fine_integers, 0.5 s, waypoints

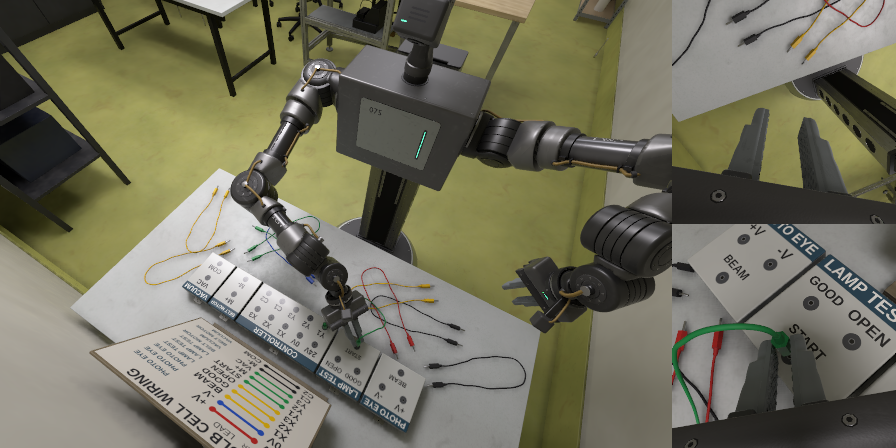R 600 131 100, 38 59 -71, 84 -54 0, 13. L 407 397 330, -19 -21 -96, -50 -82 28, 26. Base. Camera 787 137 946, -49 -22 -84, -45 89 3
59977,13052,9993,-22887,-12508,-9498,1256,40652,39673,32958,27711,-7868,-1854,2623,0,0,0

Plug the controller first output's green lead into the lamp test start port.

60049,13062,8820,-22917,-12465,-9345,0,40622,39639,32984,27714,-7869,-1852,2623,0,1,3
